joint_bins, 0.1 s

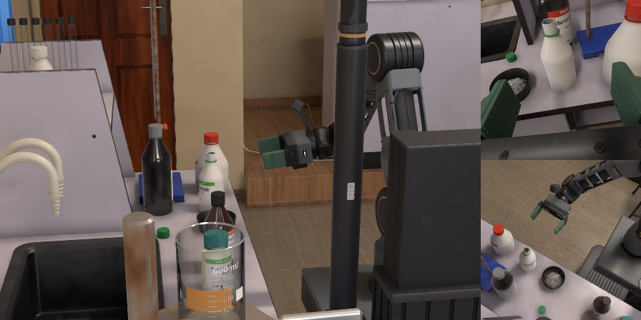R joints -8 14 128 93 76 38, 415 237 134, 5 99 -16, 100 -5 1, 94. Torso joints 447. Camera -1371 528 721, 94 -12 -32, -13 -99 -1

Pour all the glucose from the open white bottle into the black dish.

done
